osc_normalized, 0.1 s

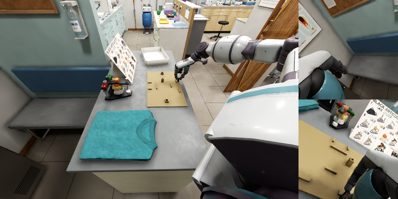R 514 -777 50, 4 3 -100, 81 58 5, 0, tips 22 45 153, 25 74 155, 9 56 80. L 721 174 466, 0 0 -100, -100 0 0, 119, tips 22 14 152, 30 -130 154, 6 -130 154. Base. Head -47 45. Camera 167 -59 574, 48 -51 -71, -73 -68 0

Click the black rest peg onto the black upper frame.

[0.037, 0.068, 0.080, 0.000, 0.001, 0.056, 0.99, 0.000, 0.000, 0.000, 0.000, 0.000, 0.000, 0.000, 0.000, 0.000, 0.000, 0.000, 0.000, 0.000, 0.000, 0.000, -1.00, 0.000, 0.000, 0.000, 0.000, 0.000, 0.000, 0.000, 0.000, 0.000, 0.000, 0.000, 0.000, 0.000, 0.000]
